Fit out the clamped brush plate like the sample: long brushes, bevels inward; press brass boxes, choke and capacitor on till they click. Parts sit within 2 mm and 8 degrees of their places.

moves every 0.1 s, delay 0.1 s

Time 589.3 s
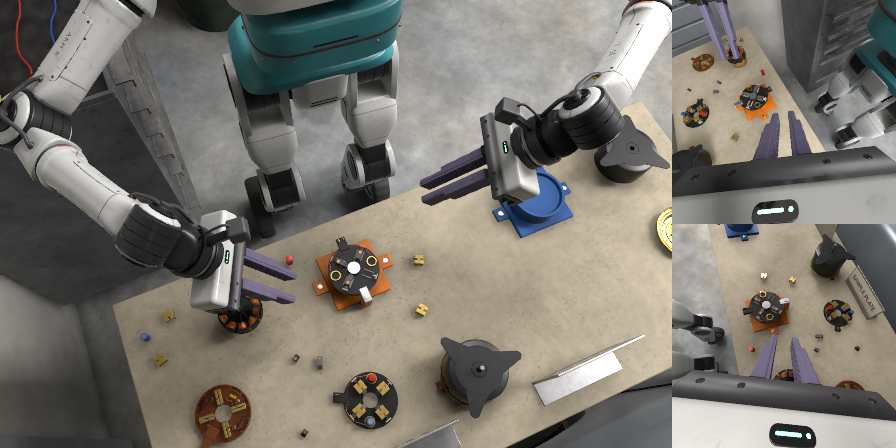C568 R487710308557582496493500400026e395674360 L540699346436577498497500600017e623651412

R495508469500518502500
R495509469500518502500
R495509469500518501500
R495511470500518501500
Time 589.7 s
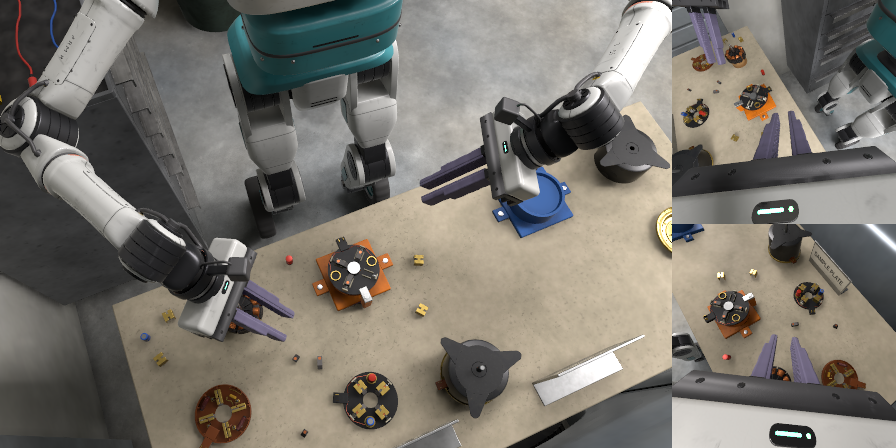C568 R485713296552583483469501405026e398675358 L540699346436577498497500600017e623651412

R495512470500518502500
R495513475500515502500
R496513481500511501500
R498509490500506500500
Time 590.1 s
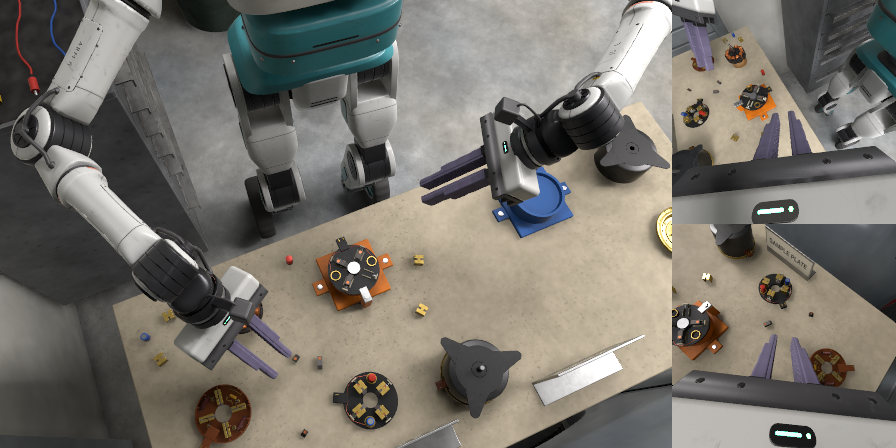C568 R483719282544585470443500418026e403676356 L540699346436577498497500600017e623651412

hold
R500500500
hold
R500500500500499501500
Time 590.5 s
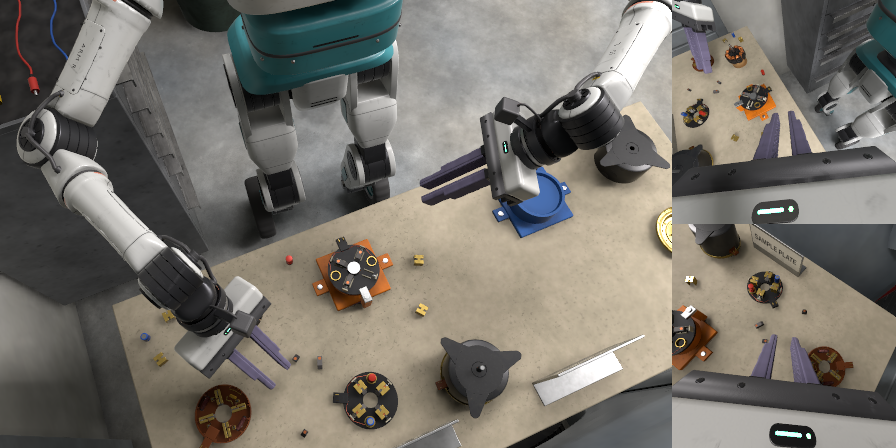C568 R482722279542585468439500421026e404677356 L540699346436577498497500600017e623651412

R502498501500493502500
R505497502501486503500
R506497501502483503500
R506498501502482504500
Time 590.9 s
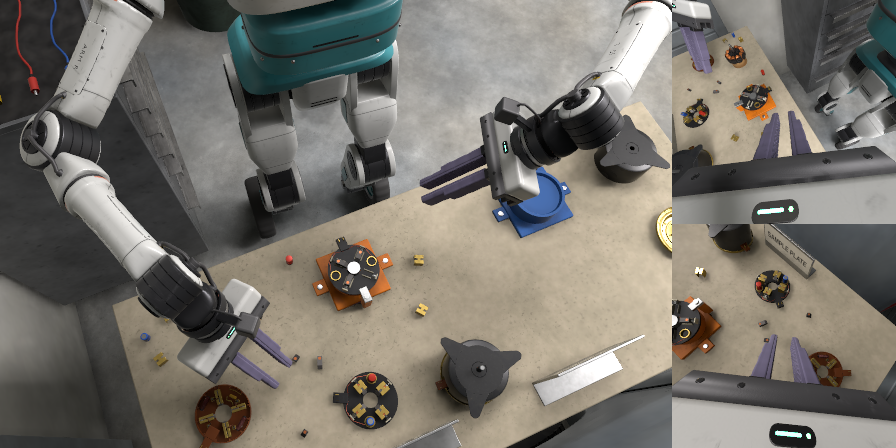C568 R483721280543587475450499413026e406676354 L540699346436577498497500600017e623651412

R506499502502482504500
R506499503502483504500
R506499502501483504500
R505499502500483504500
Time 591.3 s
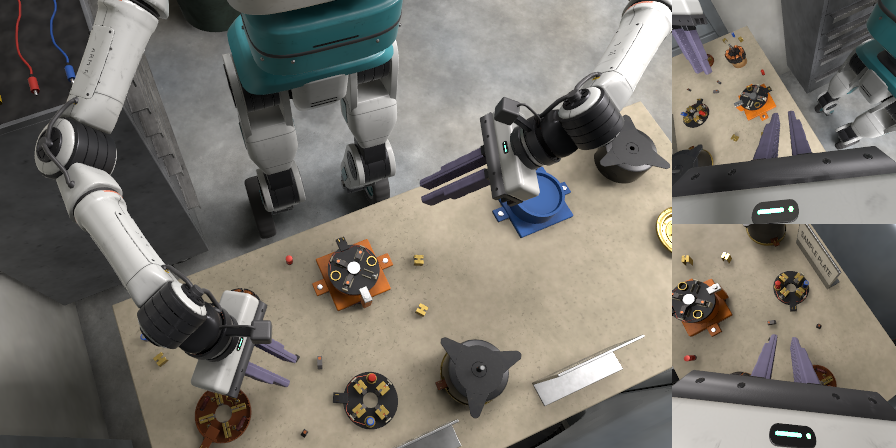C568 R486720280543590489475500403026e413673349 L540699346436577498497500600017e623651412

R505500502500483505500
R505500502500483505500
R505499502500483504500
R505500502500482504500
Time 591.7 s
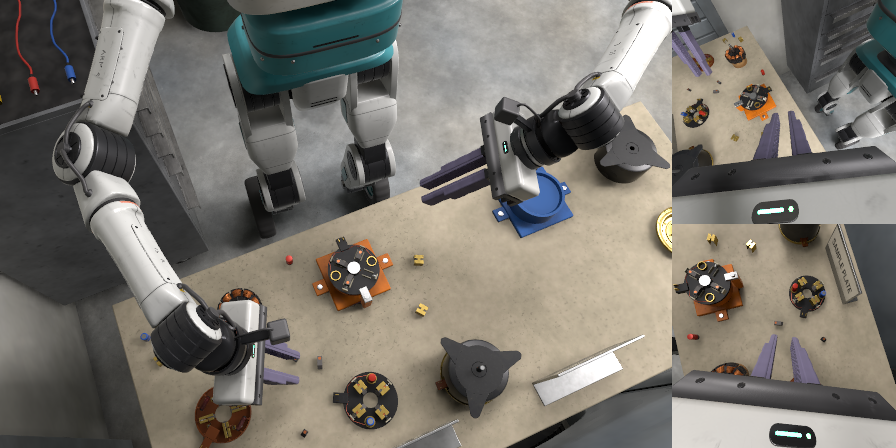C568 R488720281538592500502499400026e422669345 L540699346436577498497500600017e623651412

R505500502499482505500
R505499502499483505500
R504499502499483504500
R504500502498483504500
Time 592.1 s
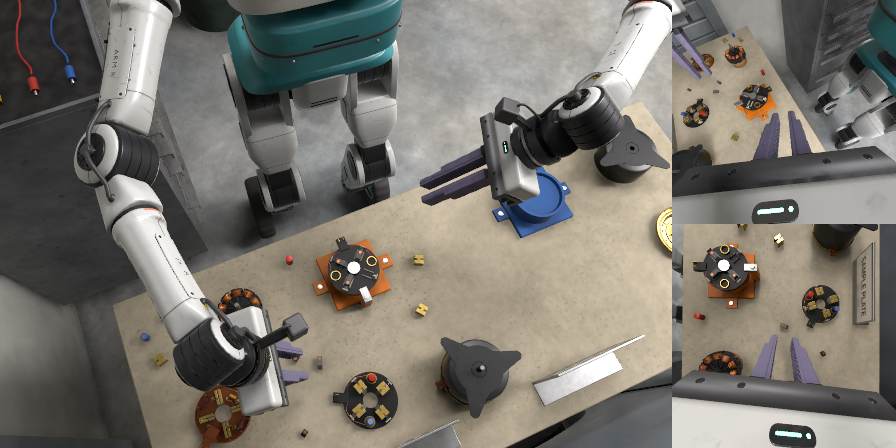C568 R490720282531595509529500404026e432664341 L540699346436577498497500600017e623651412

R504500502498483504500
R504500502498483504500
R505500502498483504500
R504500502497483504500
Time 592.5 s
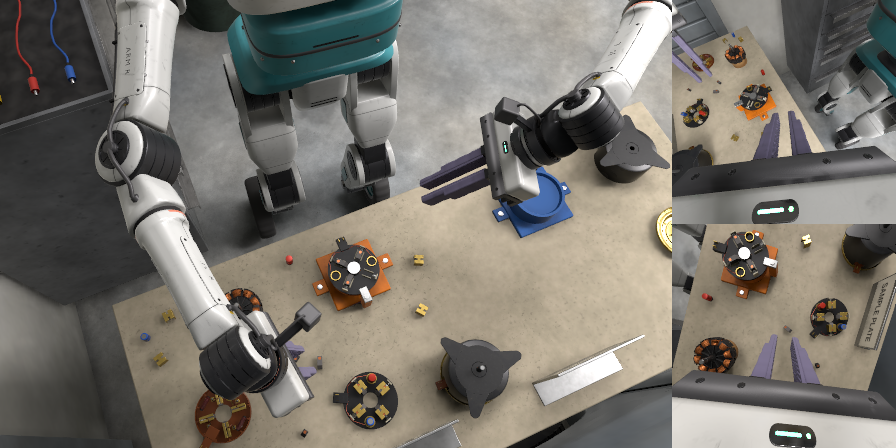C568 R492720283522597513553500415026e440660340 L540699346436577498497500600017e623651412

R504500502497483504500
R504501501497483503500
R504501501497483503500
R503501502497483503500
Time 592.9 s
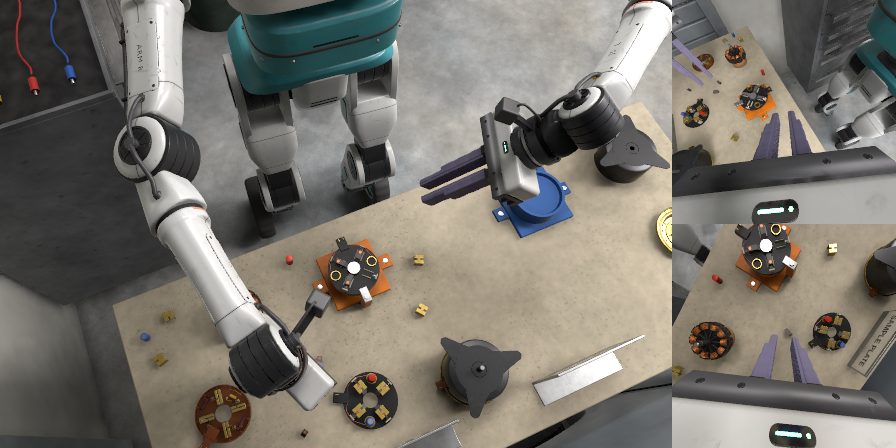C568 R494720284513598514574499432026e447658340 L540699346436577498497500600017e623651412

R503500502497482502500
R504500502496482502500
R504501501496483502500
R503502501496483502500
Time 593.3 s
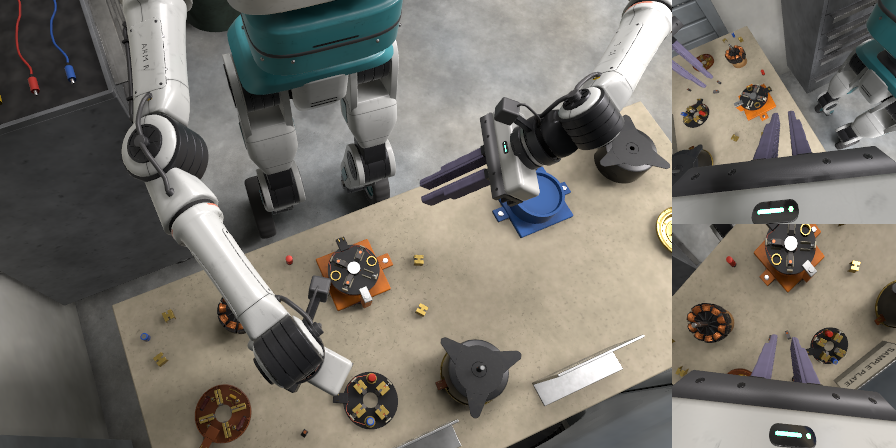C568 R496720285506599511589499455026e450657340 L540699346436577498497500600017e623651412

R503501501496483502500
R502501501496483501500
R503502501496483501500
R503503501496483501500
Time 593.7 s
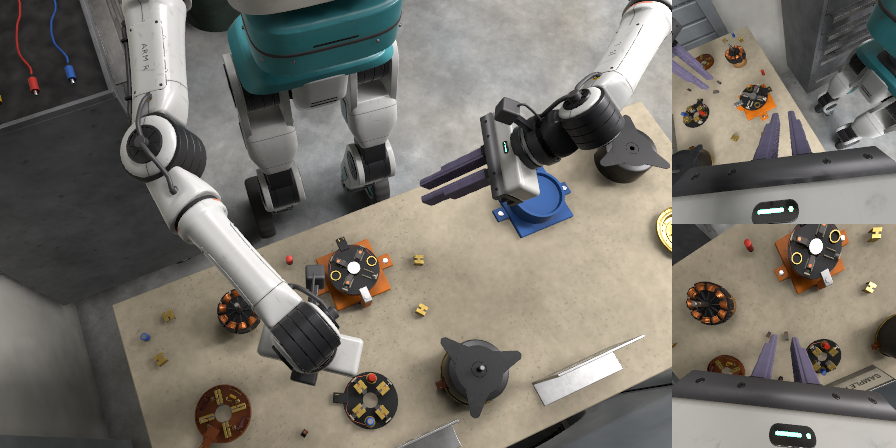C568 R497721285502600506598500480026e449657340 L540699346436577498497500600017e623651412

R503505501496484500500
R502506500497485500500
R501505500498491500500
hold
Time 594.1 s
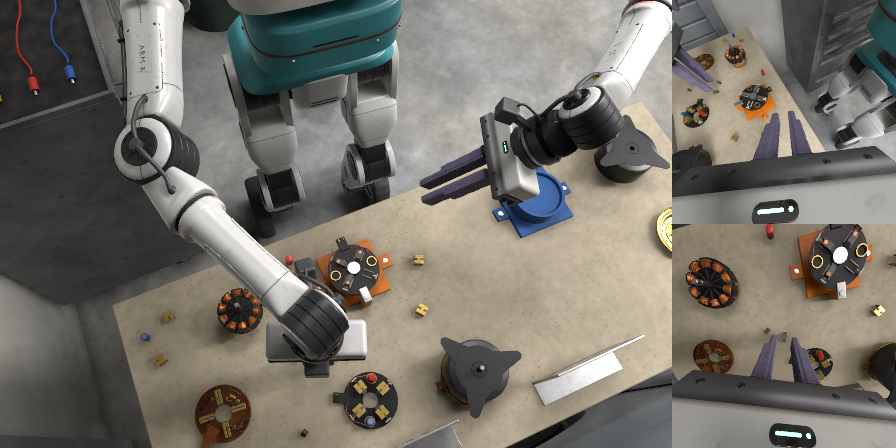C568 R498723285500600501600500502026e447659340 L540699346436577498497500600017e623651412

hold
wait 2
R501507500
R501514500500501500500
R500516500
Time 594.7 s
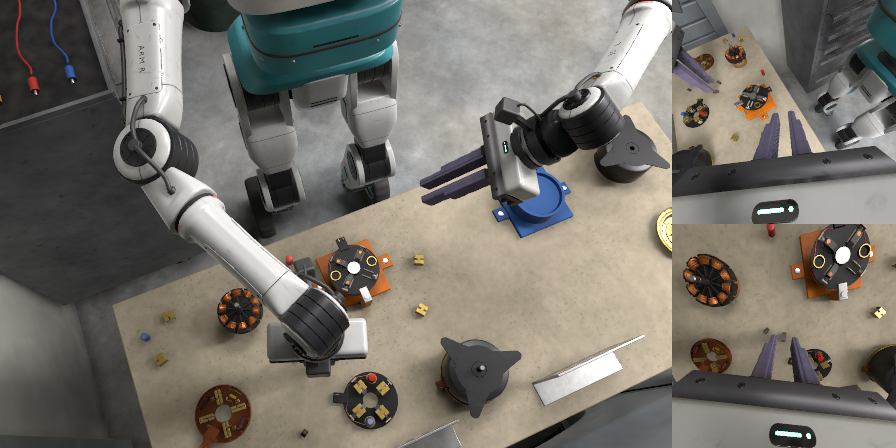C568 R498724285500600500600500504026e447660340 L540699346436577498497500600017e623651412

R500514500
R500510500
R500506500
hold
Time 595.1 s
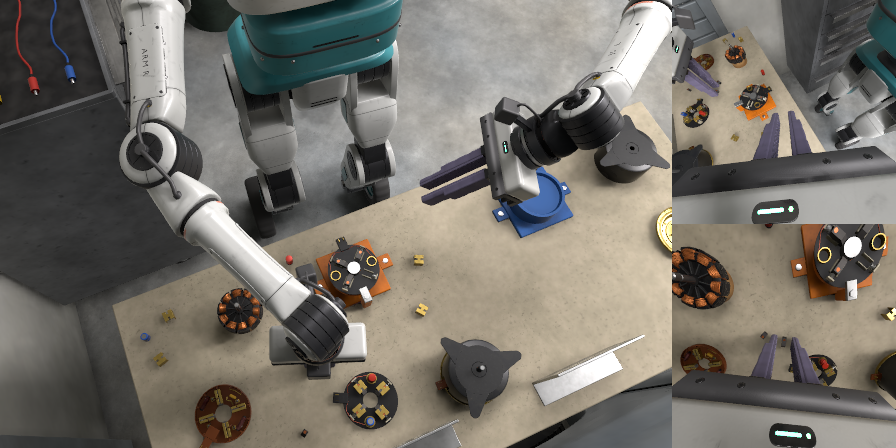C568 R498730285500600500600500503026e447662341 L540699346436577498497500600017e623651412

hold
hold
hold
R500500500500500500474
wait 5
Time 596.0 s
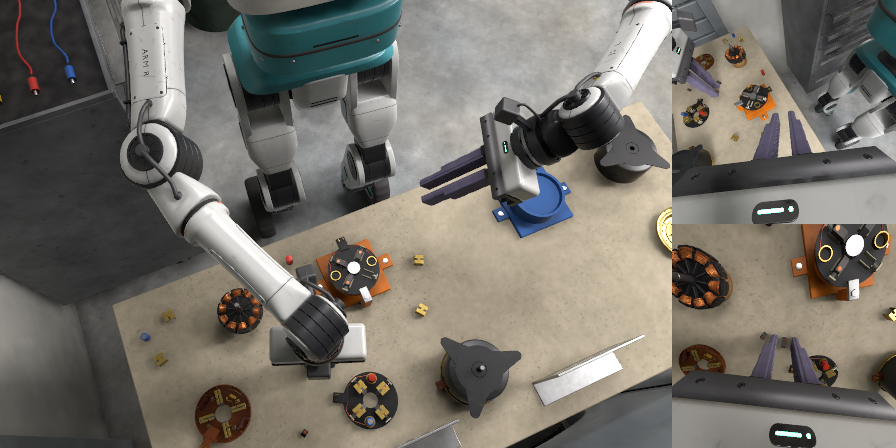C568 R498731285500600500600500503026e447663341 L540699346436577498497500600017e623651412

hold
hold
hold
hold
R501493501500501500500
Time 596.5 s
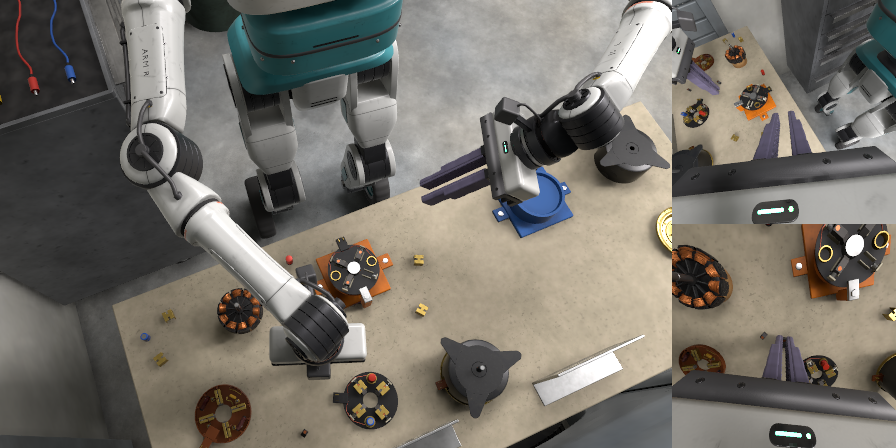C568 R498731285500600500600500503007e447663341 L540699346436577498497500600017e623651412

R501486502500503500500
R503482505500508500500
R506483510500514500500e497498499
R507487512500517500500e497502500
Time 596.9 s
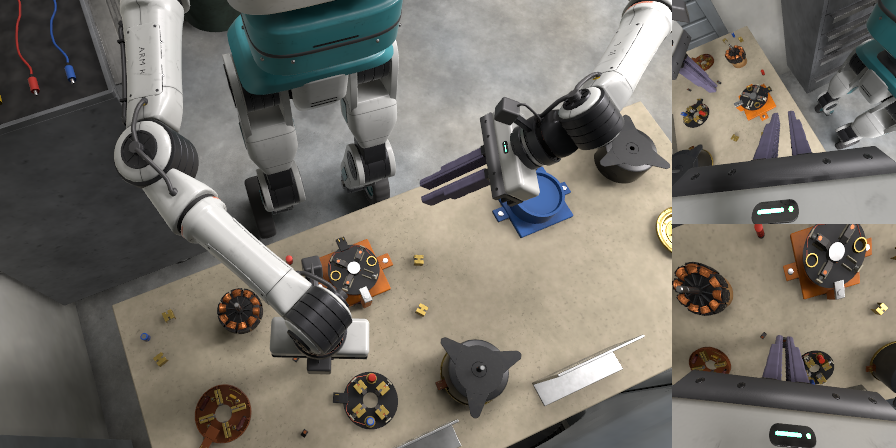C568 R500725287500600500600500494007e446661340 L540699346436577498497500600017e623651412

R506490511501518500500
R506492511501518500500
R508492511500517500500
R507493512500517500500
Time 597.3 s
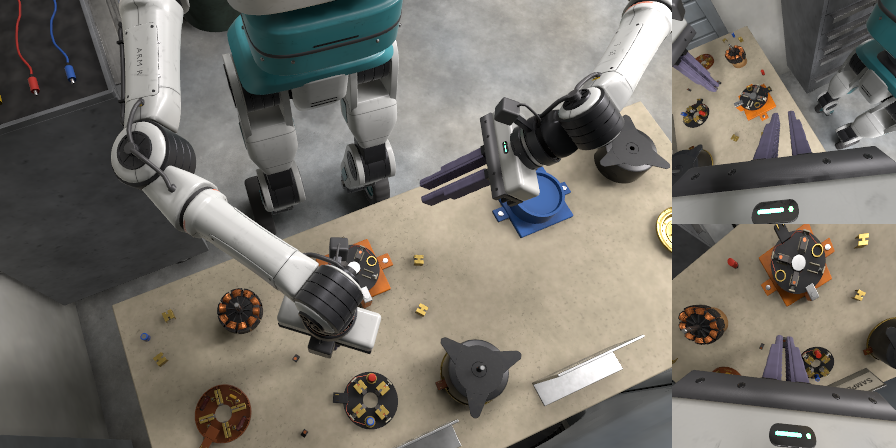C568 R503720292500600500595500467007e445661340 L540699346436577498497500600017e623651412

R507494511501517500500
R507495511501517500500
R507495511500518500500
R507495511500518500500
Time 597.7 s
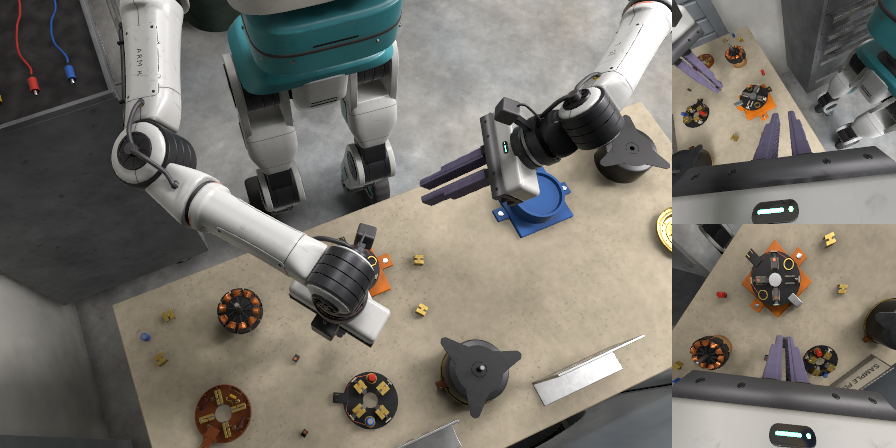C568 R506718297500600500583500444007e445661340 L540699346436577498497500600017e623651412

R506495510500517500500
R506496510500517500500
R506497511500518500500
R507497511500518500500
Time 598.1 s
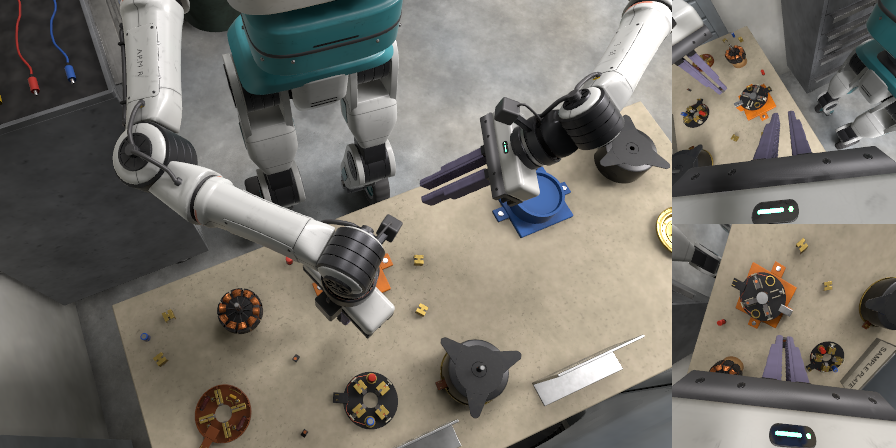C568 R508716302500600500564500423007e445662340 L540699346436577498497500600017e623651412

R507497510501517500500
R506497510501517500500
R506498510500517500500e499498500
R506498510500517500500e498497500
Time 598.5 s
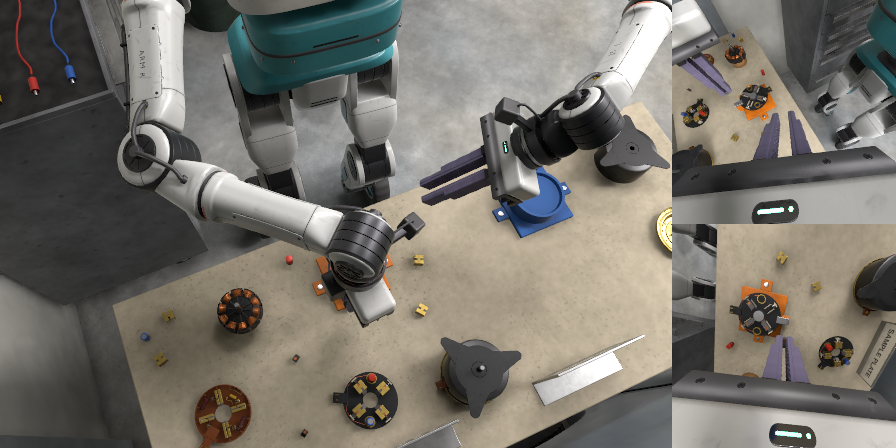C568 R511714306500600500542500409007e446663341 L540699346436577498497500600017e623651412

R506498510500518500500e500495499
R506499510500518500500e499494499
R506498510500517499500
R505499510500517500500
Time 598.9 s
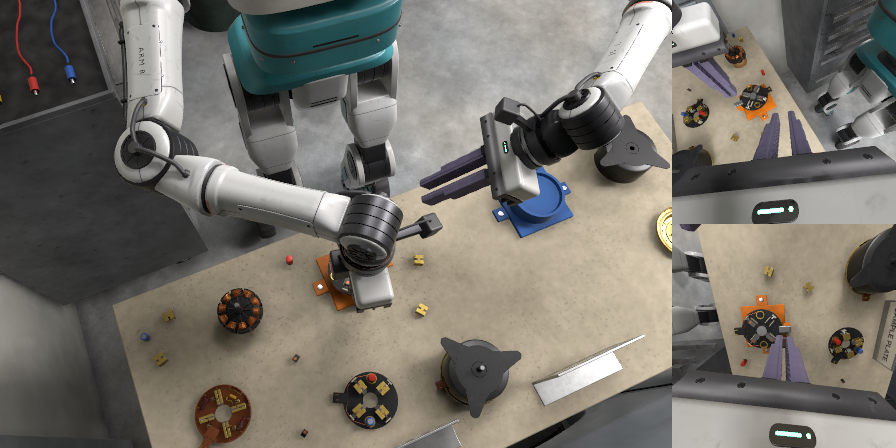C568 R514714311500600500516500401007e446661340 L540699346436577498497500600017e623651412

R505500510500517500500
R505501510500518500500e501500500
R505502510500518500500e500495499
R505503510501517500500e501496499
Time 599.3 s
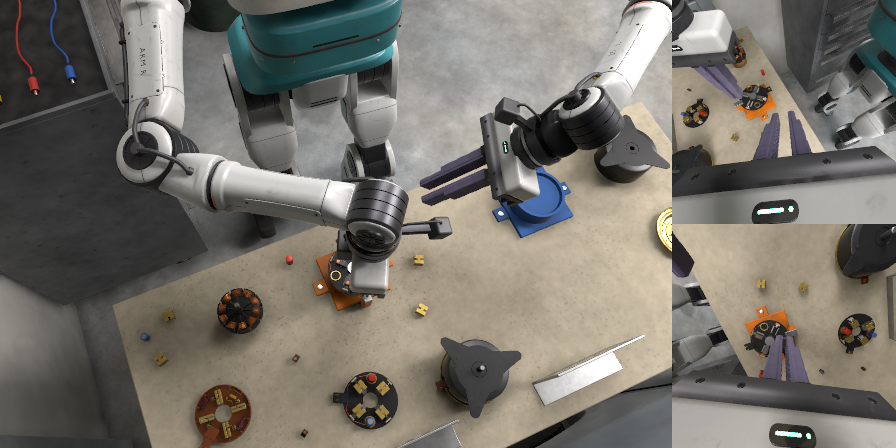C568 R516714315500600499492499400007e447661340 L540699346436577498497500600017e623651412

R505505510501517500500e500503501
R504509508500515500500
R503512507500511500500
R502509504500506500500
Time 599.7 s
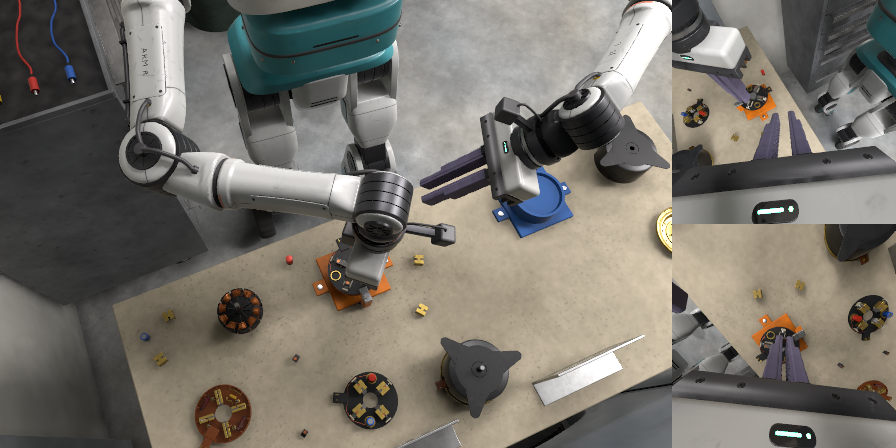C568 R518717319500600500465500406007e447662340 L540699346436577498497500600017e623651412

hold
hold
hold
R499503500
R499507500
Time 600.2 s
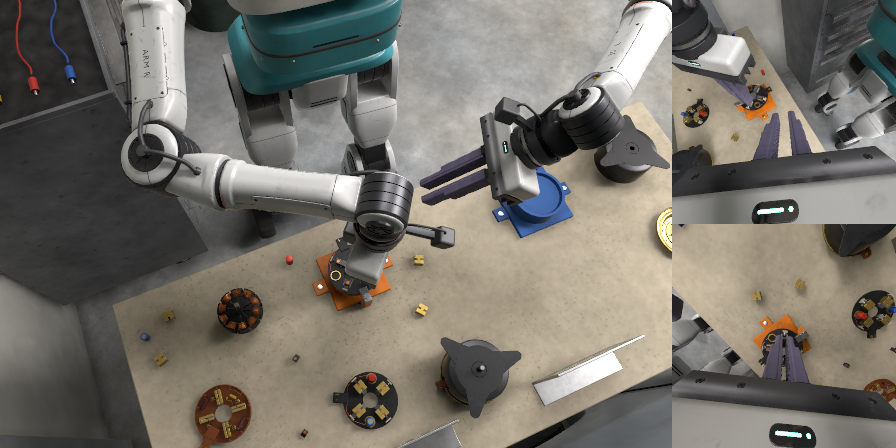C568 R519718320500600500462500407007e447663341 L540699346436577498497500600017e623651412

R500508500
R500506500
R500505500
R500504500
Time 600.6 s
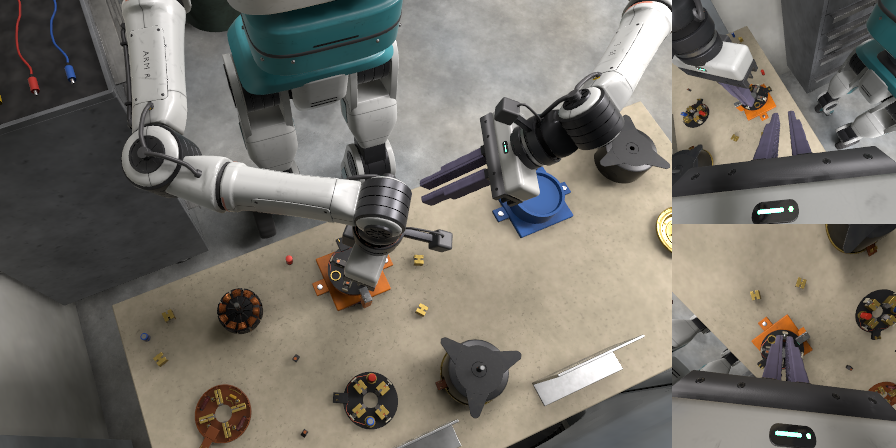C568 R518722320500600500462500407007e447664341 L540699346436577498497500600017e623651412

hold
hold
R500501500500501500510
R500501500500501500509
R500501500500500500500
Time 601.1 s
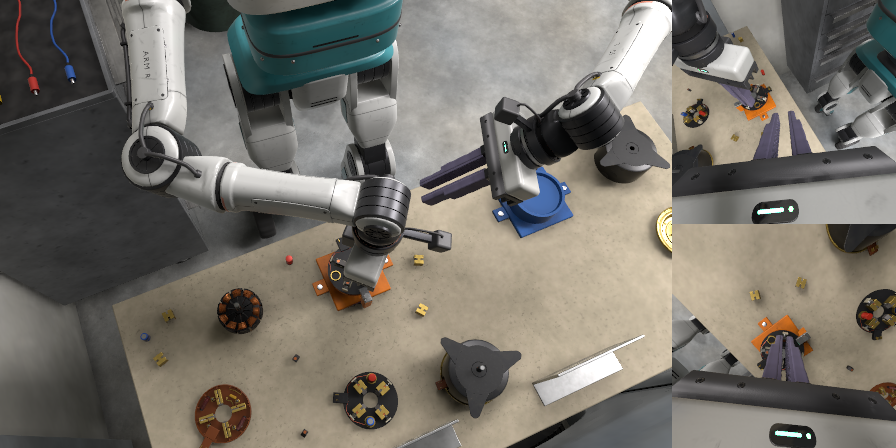C568 R518722320500600500462500408007e447665341 L540699346436577498497500600017e623651412

hold
hold
hold
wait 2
R500493500500500500518 L511497495500501500500
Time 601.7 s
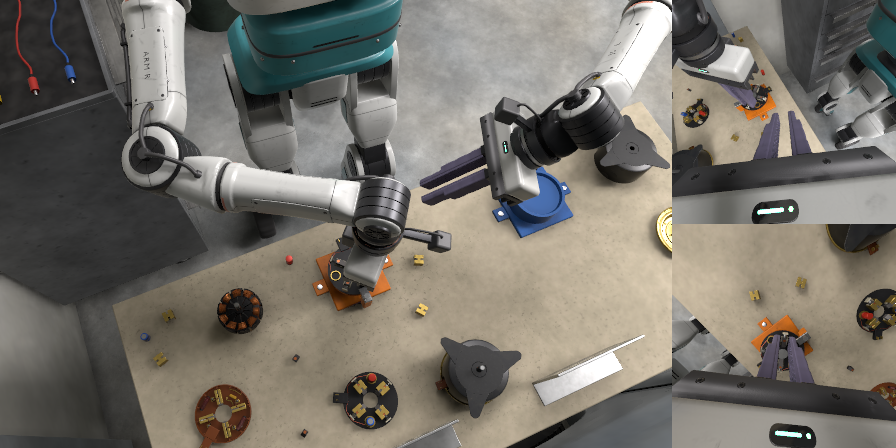C568 R518722320500600500462500408016e447665341 L540699346436577498497500600017e623651412

R502486499500500499500 L523494490500502500500
R510481494498501494500 L533495485500503500500
R518482489495503490500 L539499482500504500500
R523489486494504487500 L538507483500504500500
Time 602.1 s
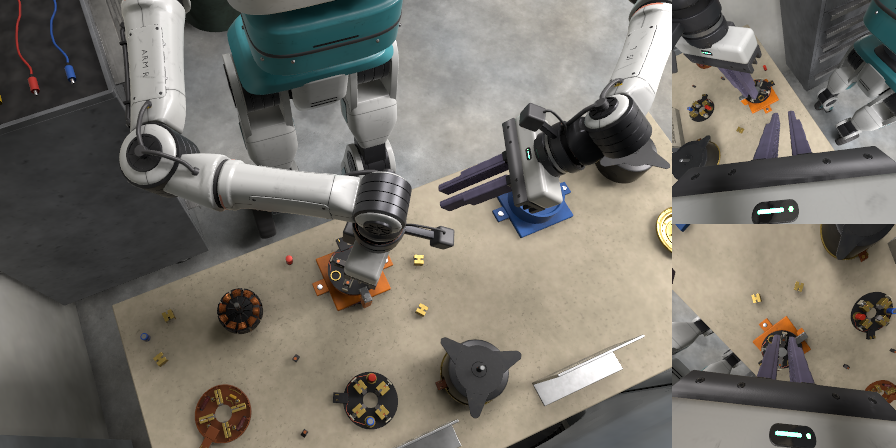C568 R520717319504600498461500408016e446663341 L550698342436577500500500600017e622650411

R526495484493504485500 L532513486500503500500
R526501484493504484500 L518510492500502500500
R526504484492504484500
R526507484492504485500
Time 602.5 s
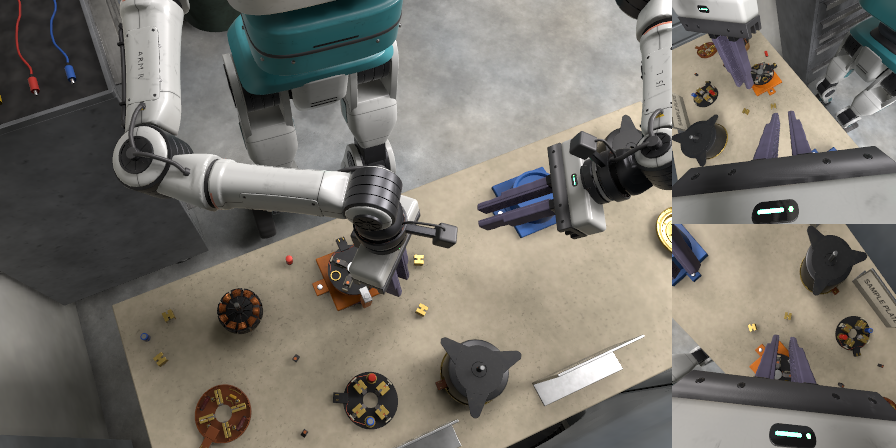C568 R531714312525596488455500410030e444665341 L563701336435576503505500600017e620652408

R525509485492504486500 L500500500
R520513488493503488500
R513515492495502492500
R506510496498501496500
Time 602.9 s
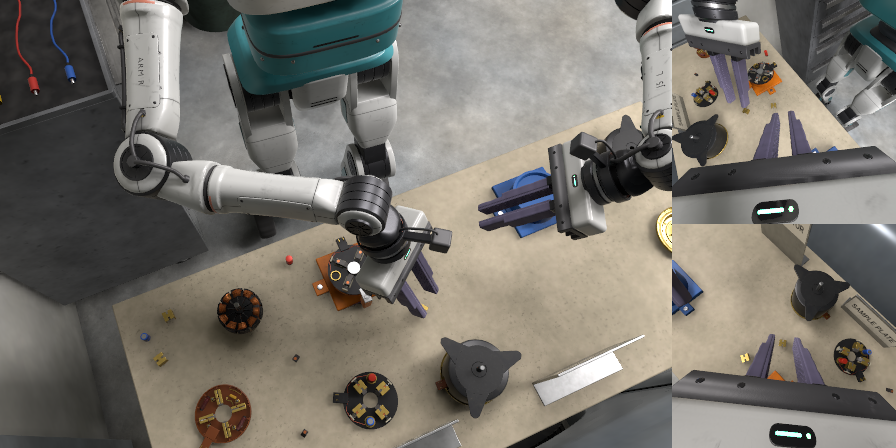C568 R541718307541588476451500413034e442672343 L563701336435576503505500600017e620652408

hold
hold
hold
R500508500500501500500
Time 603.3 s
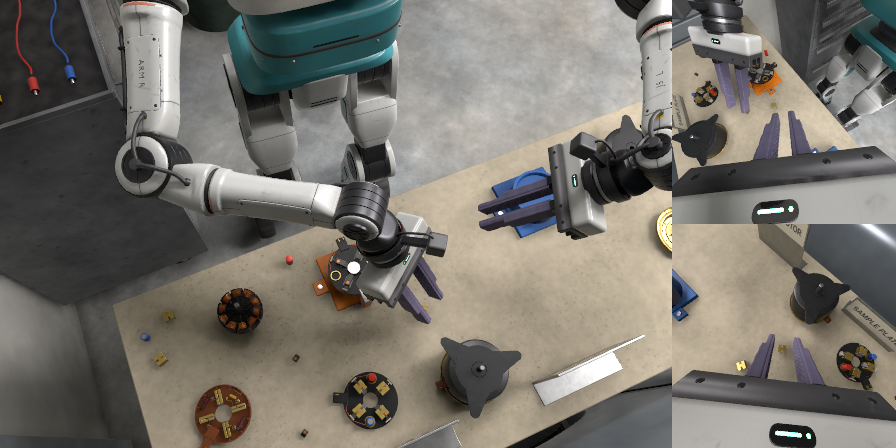C568 R543721305546585473450500414034e441674344 L563701336436576503505500600017e620652408

R501516500500502499500
R501517500
R500513500
R500509500
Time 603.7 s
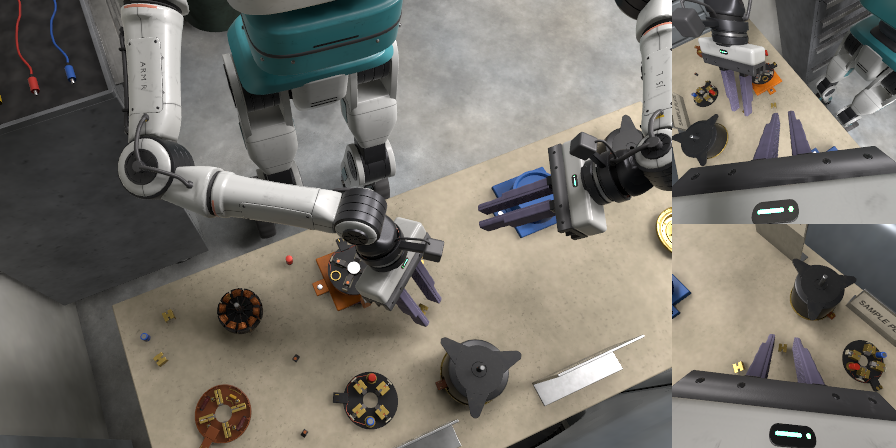C568 R543727305546585473448500414034e441677345 L563701336436576503505500600017e620652408

R500506500
R500504500
hold
hold
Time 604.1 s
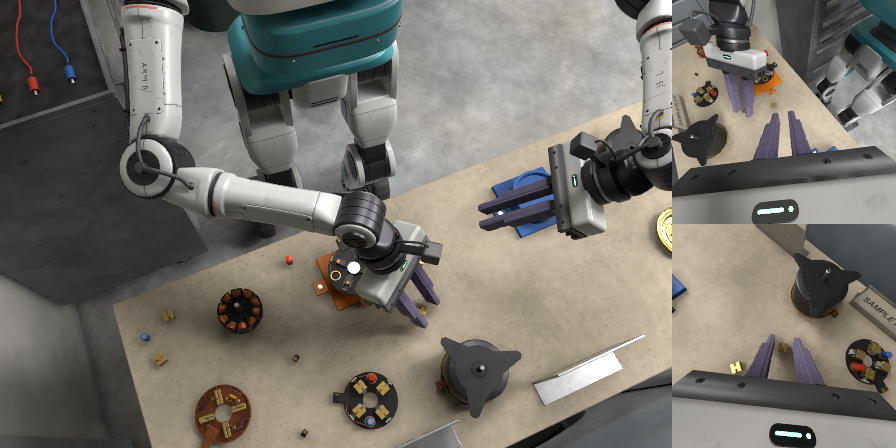C568 R543729305546585473448500414034e441678346 L563701336436576503505500600017e620652408

hold
R500499500500500500466
hold
R500500500
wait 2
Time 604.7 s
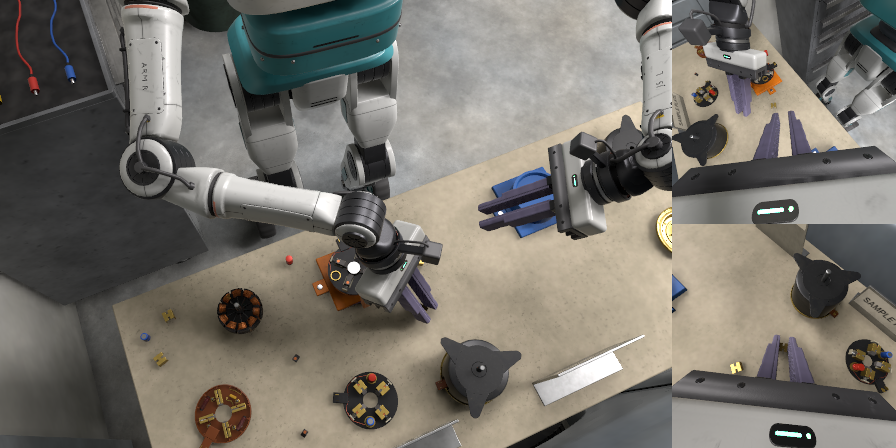C568 R544729305546584473448500414016e441678346 L563701336436576503505500600017e620652408

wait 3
R500494500 L489505496500500500517
R498486501 L476512492
R491478505500498500500 L467519489
R483473511500496500500 L463524488
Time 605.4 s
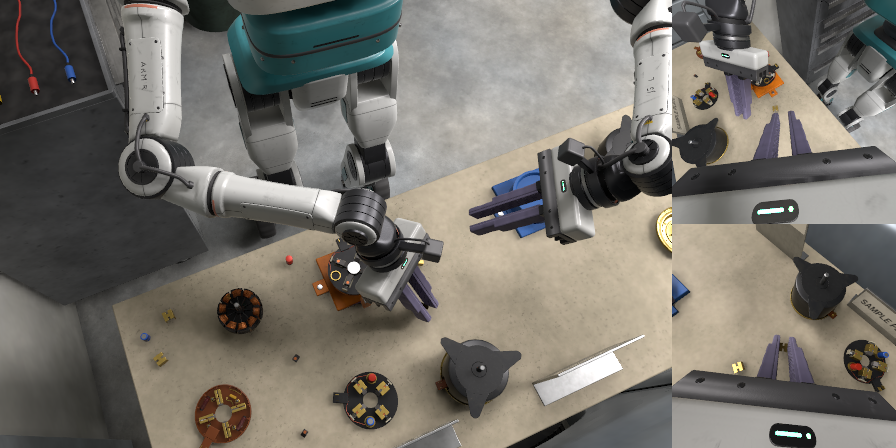C568 R543726305546585473448500414016e441677345 L558704334436576503505500600017e618654405

R474473516500495500500 L464528489
R467477520500494501500 L468530491e484510485
R464485522500493501500 L478525493
R465494522501493500500 L488518496
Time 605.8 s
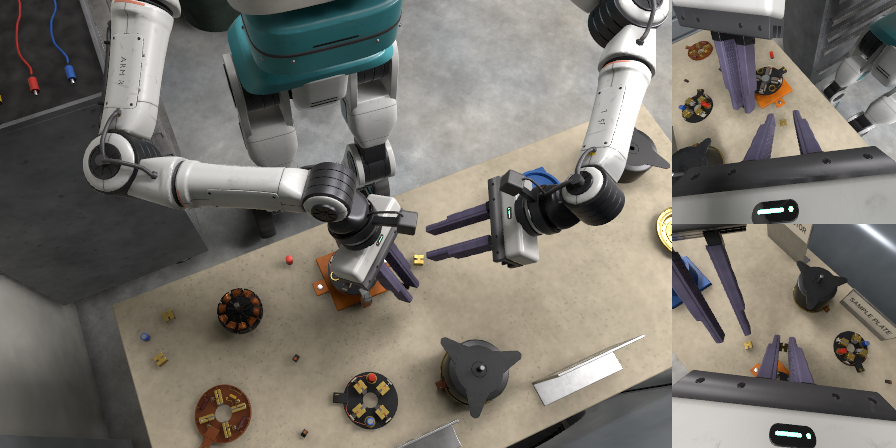C568 R532715312548584475454499411016e428673345 L542716329436576504505500600034e611659398

R475505517501495500500 L495510498
R487511509501497500500
R495509503
hold
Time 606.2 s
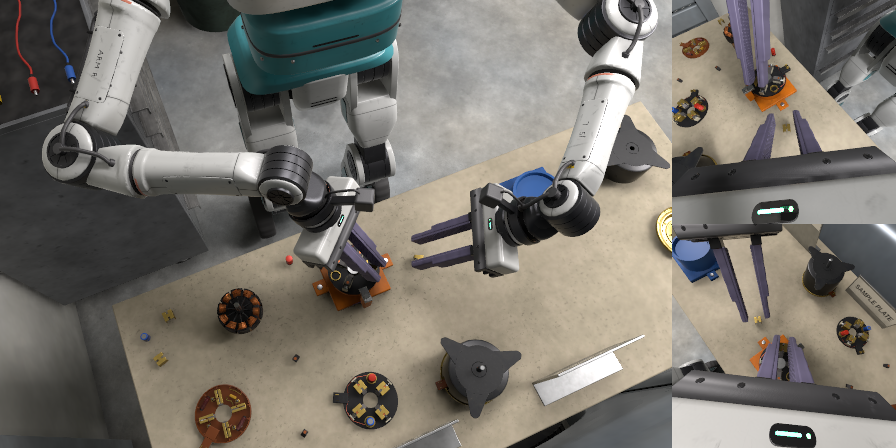C568 R522715318549584479461500408016e416673348 L539721328436576503505500600034e608661396

L500500500
R500500500
R500501500 L500502500
R500504500 L500508501500502499500
R500507500500500501500 L501515501500504499500
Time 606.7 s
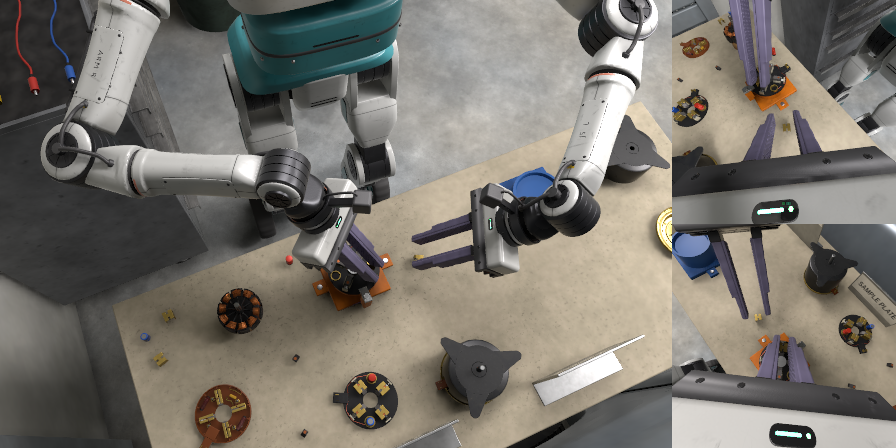C568 R521717319549585480461500408016e415674349 L539721328436576503505500600034e608661396

R500507500 L501516501
R500506500 L500513500
R500505500 L500510500
R500505500 L500506500
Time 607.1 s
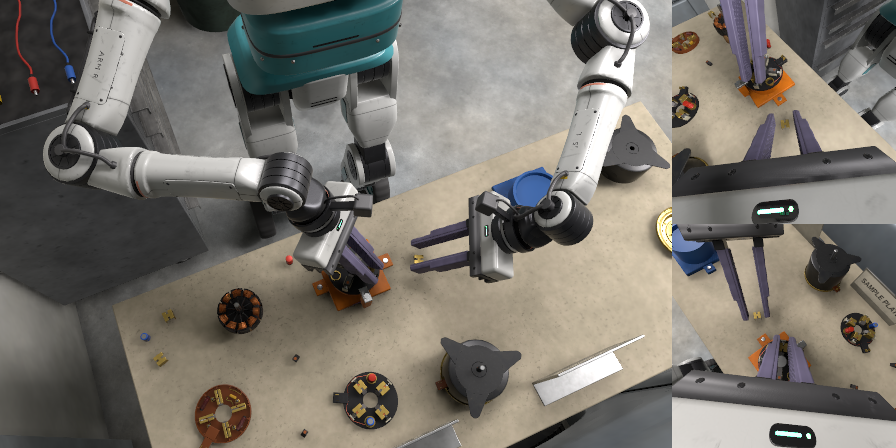C568 R521719319549585480461500408016e416675349 L539727329436577505508500600034e606664395

L500503500
hold
hold
hold
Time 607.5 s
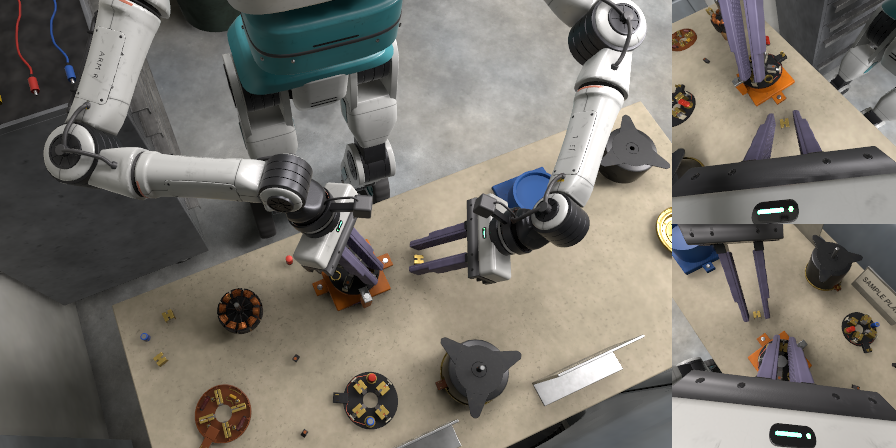C568 R521720319549585480461500408016e416675349 L539729329436577505508500600034e606665395

hold
hold
L501500499
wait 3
R499504500
R499507501
R498510501500500500500
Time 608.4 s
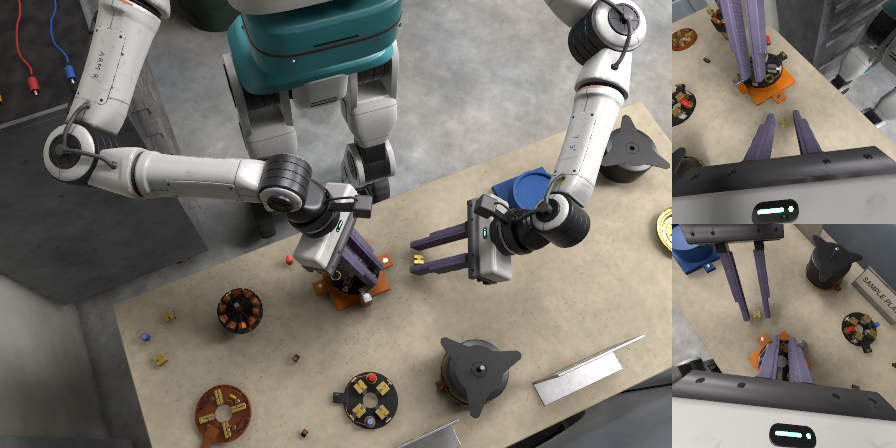C568 R521720319549585479462500408016e415675349 L539729328436577505508500600034e606665395

R498513501 L500500499
hold
hold
R498515501
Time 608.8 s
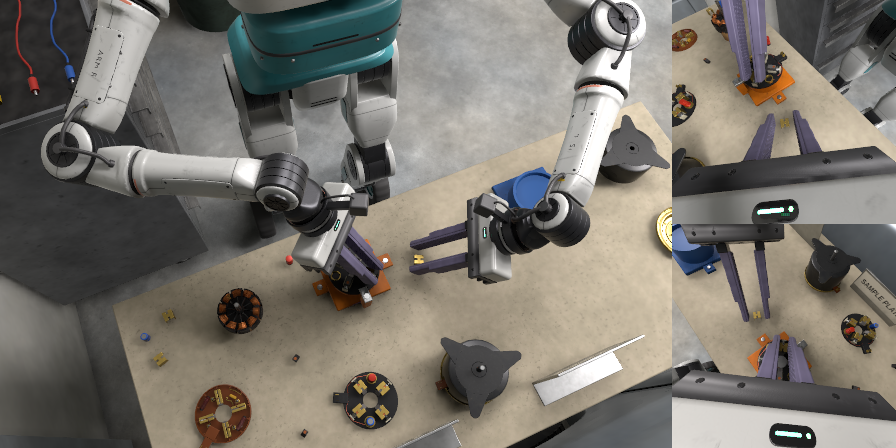C568 R521720319551583478462499408016e414676350 L539729329436577505508500600034e606664395

R497516501
hold
hold
R498509501502500503500
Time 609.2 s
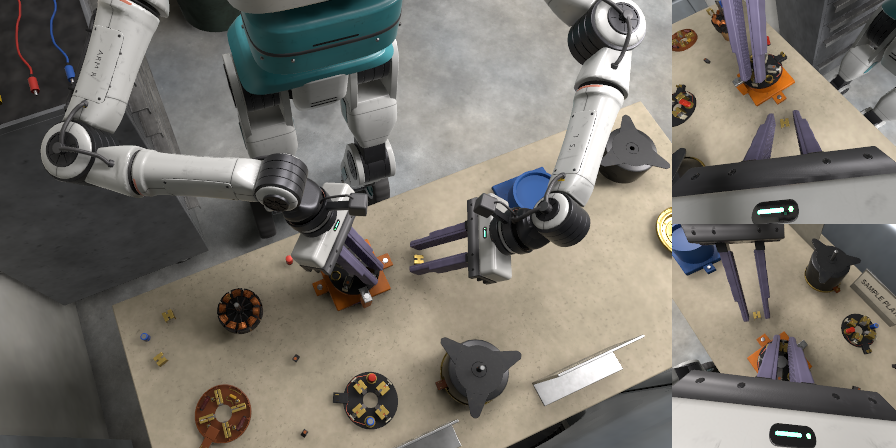C568 R521721319551583478462499408016e414676350 L539729329436577505508500600034e606665395

R499504501
R499501500
R499499500
R500499500
